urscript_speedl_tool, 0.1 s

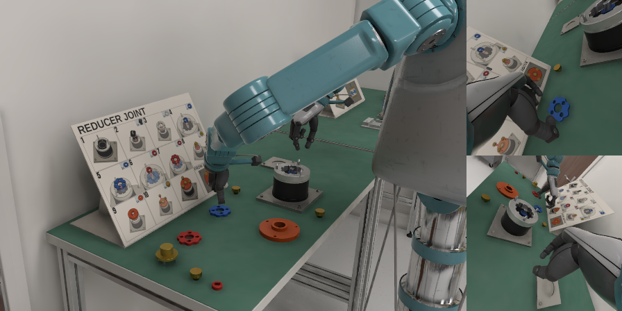R 227 485 1375, 0 100 0, -88 0 -47, 10, tips 16 29 124, 15 65 126, 7 43 74. L -26 543 1113, 0 100 2, 22 2 -98, 33, tips 16 -13 109, 15 -80 110, 6 -43 74. Base. Camera 589, 1 36 93, 100 -3 0

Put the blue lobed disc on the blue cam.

speedl(in_tool([0.000, 0.000, 0.000, 0.00, 0.00, 0.00]), a=5) # right
rq_move(227) # right
set_thumb([0.000, 0.000, 0.000]) # right
set_index([0.000, 0.000, 0.000]) # right
set_middle([0.000, 0.000, 0.000]) # right
speedl(in_tool([0.000, 0.001, 0.049, 0.00, 0.00, 0.00]), a=5) # left
rq_move(167) # left
set_thumb([0.000, 0.000, 0.000]) # left
set_index([0.000, 0.000, 0.000]) # left
set_middle([0.000, 0.000, 0.000]) # left
set_base([0.000, 0.000, 0.00])
